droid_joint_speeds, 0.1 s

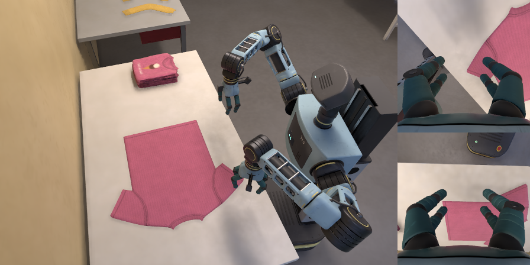R joints 153 45 -121 107 -46 96 129, 384 -189 187, 0 0 -100, -23 97 0, 62, tips 19 -37 131, 19 41 131, -19 41 131, -19 -41 131. L joints 149 49 -118 116 -50 93 37, 366 181 151, 1 1 -100, 93 -36 0, 66, tips 19 41 131, 19 -41 131, -19 -41 131, -19 41 131. Torso joints 487. Base. Camera 584 642 1057, -5 -62 -78, -100 9 0

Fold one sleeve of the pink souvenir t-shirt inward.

[-0.14, 0.19, 0.15, 0.36, -0.13, -0.07, 0.13, 0.52, 0.000, 0.000, 0.000, 0.000, -0.014, 0.000, 0.000, -0.014, 0.000, 0.000, 0.015, 0.000, -0.03, 0.08, 0.08, 0.33, -0.02, -0.12, 0.89, 0.49, 0.000, -0.011, 0.000, 0.000, 0.020, 0.000, 0.000, 0.020, 0.000, 0.000, -0.018, 0.000, -0.008, 0.000, 0.000, 0.00]
